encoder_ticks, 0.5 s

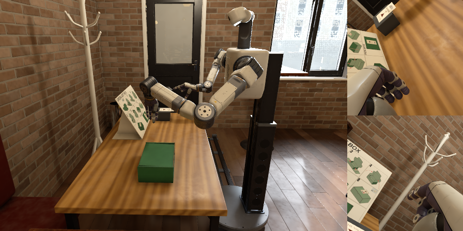R joints 18 94 -78 136 -61 -68 131, 412 -363 996, 74 -5 -67, 67 -4 74, 72, tips 15 -12 123, 16 106 124, 6 43 74, -10 40 66, -21 39 60. L joints 49 32 -36 88 76 -96 -53, 552 176 979, 0 14 -99, 0 99 14, 50, tips 15 -14 124, 21 -79 125, 4 -79 125, -12 -80 122, -27 -82 109. Torso joints 759. Base. Camera 416 1364 1413, 2 -94 -33, -100 -2 0
2257,3119,1164,3601,1355,1278,3538,72,15,-12,123,16,106,124,6,43,74,-10,40,66,-21,39,60,2600,2411,1639,3049,2912,956,1446,50,15,-14,124,21,-79,125,4,-79,125,-12,-80,122,-27,-82,109,759,0,0,2048

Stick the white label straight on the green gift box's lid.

2249,3098,1156,3584,1329,1263,3543,65,15,-7,125,15,101,126,6,44,74,-10,40,66,-21,39,60,2600,2411,1639,3049,2912,956,1446,50,15,-15,124,21,-79,125,4,-79,125,-12,-80,122,-27,-82,109,759,0,0,2048
